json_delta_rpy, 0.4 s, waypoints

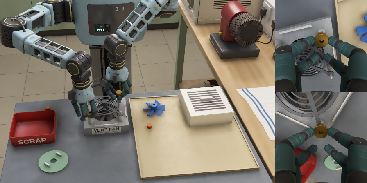R 509 -135 95, 0 0 -100, 89 45 0, 21, tips 19 -19 132, 19 18 131, -19 14 130, -19 -15 130. L 405 -6 94, 0 0 -100, 26 97 0, 20, tips 18 19 131, 19 -18 131, -19 -12 129, -19 12 129. Base. Camera 1542 -82 977, -79 11 -61, 13 99 0

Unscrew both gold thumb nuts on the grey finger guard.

{"right": {"position": {"x": -10.8, "y": -2.8, "z": 0.0}, "rotation": {"roll": -0.1, "pitch": -0.1, "yaw": -34.5}, "grip": 0.27, "thumb": {"thumb_x": 0.0, "thumb_y": -5.4, "thumb_z": 0.1}, "index": {"index_x": 0.0, "index_y": 5.6, "index_z": 0.2}, "middle": {"middle_x": 0.0, "middle_y": 4.2, "middle_z": -0.1}, "ring": {"ring_x": 0.0, "ring_y": -4.2, "ring_z": -0.1}}, "left": {"position": {"x": -5.5, "y": -9.5, "z": -0.3}, "rotation": {"roll": 0.0, "pitch": 0.1, "yaw": -35.0}, "grip": 0.26, "thumb": {"thumb_x": 0.0, "thumb_y": 4.8, "thumb_z": -0.7}, "index": {"index_x": 0.0, "index_y": -5.7, "index_z": -0.8}, "middle": {"middle_x": 0.0, "middle_y": -3.0, "middle_z": -1.3}, "ring": {"ring_x": 0.0, "ring_y": 3.0, "ring_z": -1.3}}, "base": {"forward": -0.2, "left": 0.0, "turn_left": 0.0}}
